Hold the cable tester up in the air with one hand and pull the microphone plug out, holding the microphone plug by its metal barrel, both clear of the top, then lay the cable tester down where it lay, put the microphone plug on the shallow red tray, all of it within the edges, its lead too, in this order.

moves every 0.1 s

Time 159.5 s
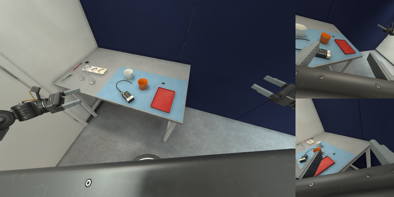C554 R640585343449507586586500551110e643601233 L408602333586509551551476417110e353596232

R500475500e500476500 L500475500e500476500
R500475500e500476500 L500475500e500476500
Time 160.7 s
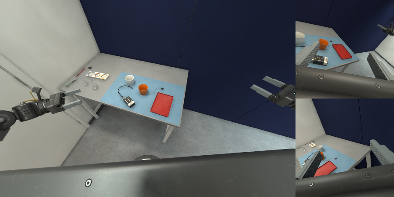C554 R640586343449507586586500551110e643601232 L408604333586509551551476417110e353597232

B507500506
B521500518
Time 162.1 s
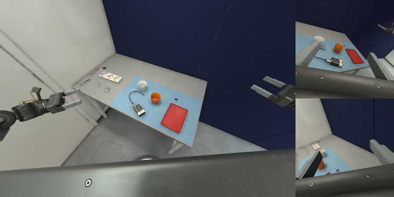C554 R640586342449507586586500551110e643601231 L408604333586509551551476418110e353596231

hold
hold
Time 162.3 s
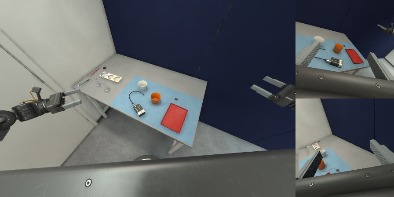C554 R640586343449507586586500551110e643601233 L408603333586509551551476417110e353596233

hold
hold
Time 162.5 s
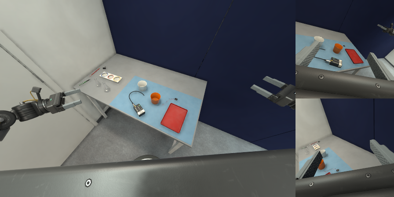C554 R640586343449507586586500551110e643601233 L408603333586509551551476417110e353596233

R498500502499500501500 L500501502500500500497
R494499501496500505500 L506502503499503499500
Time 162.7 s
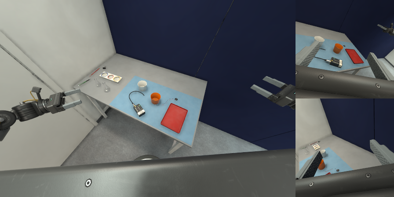C554 R640586343449507586586501551110e643601232 L409604333586509550551476417110e353596232

R488498502492500509500 L513504504499505499494
R481498505488500514500 L520507508498508499500
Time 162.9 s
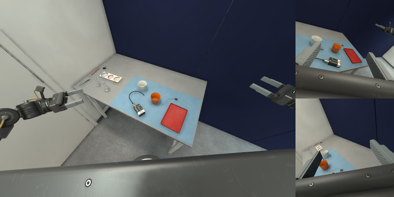C554 R637586343449509585586510550110e643601234 L412604335588509547547475416104e354597236

R477498508485499517496 L524510511498510499497
R475497508484499519500 L526512513498512499500
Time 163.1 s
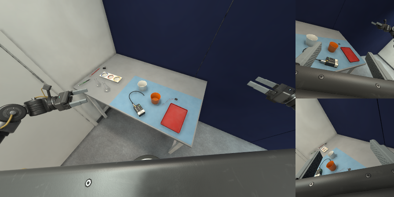C554 R633585345447511584583526549106e643602235 L416606337591509540541473413101e354598241

R475497507483500519500 L526512513498513501496
R474496506483500520500 L526511511499514503500
